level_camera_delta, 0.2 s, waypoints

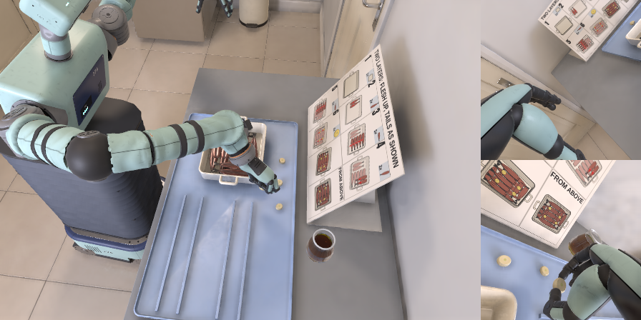R 55 763 464, 3 100 -2, 79 -3 -61, 8, tips 14 24 90, 15 53 92, 5 36 58. L -87 602 1016, 0 100 0, -98 0 20, 81, tips 13 10 103, 18 -89 104, 3 -90 105. Base. Camera 827, 0 81 59, 100 0 0

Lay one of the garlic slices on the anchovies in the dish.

R488501552500500501498t500501499i500498499m500500500 L500500500 B500500500
